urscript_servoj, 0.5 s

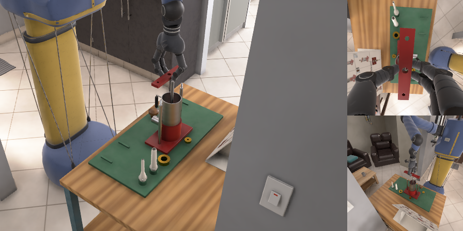R joints 115 31 -122 90 -72 21 -33, 855 -222 1221, 0 -1 -100, -100 0 0, 26, tips 0 -25 176, 15 24 178, -15 24 178. Torso joints 893. Base. Camera 1562 -1260 2030, -42 65 -63, 82 58 5
servoj([2.0039, 0.5334, -2.1220, 1.5768, -1.2548, 0.3602, -0.5761])
rq_move(212)
set_thumb([0.000, -0.025, 0.176])
set_index([0.015, 0.024, 0.178])
set_middle([-0.015, 0.024, 0.178])
set_torso([0.893])
set_base([0.000, 0.000, 0.0000])

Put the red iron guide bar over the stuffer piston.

servoj([1.9739, 0.5092, -2.1115, 1.5731, -1.2325, 0.3386, -0.5455])
rq_move(237)
set_thumb([0.000, -0.001, 0.166])
set_index([0.015, 0.004, 0.171])
set_middle([-0.015, 0.006, 0.171])
set_torso([0.894])
set_base([0.000, 0.000, 0.0003])
